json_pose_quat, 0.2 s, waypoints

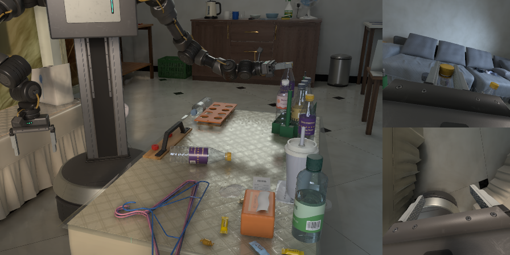R 474 -231 100, 0 0 -100, 0 -100 0, 110. L 230 845 297, 58 80 17, 81 -59 0, 31. Base. Camera 1704 27 584, -92 22 -34, 24 97 -1
{"right": {"position": [0.474, -0.231, 0.100], "rotation": [0.001, -1.000, 0.000, 0.000], "gripper": 0.110}, "left": {"position": [0.230, 0.845, 0.297], "rotation": [0.347, -0.573, -0.292, -0.683], "gripper": 0.031}, "base": [0.000, 0.000, 0.000]}

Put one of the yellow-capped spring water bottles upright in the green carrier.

{"left": {"position": [0.235, 0.846, 0.284], "rotation": [0.350, -0.573, -0.288, -0.682], "gripper": 0.027}}
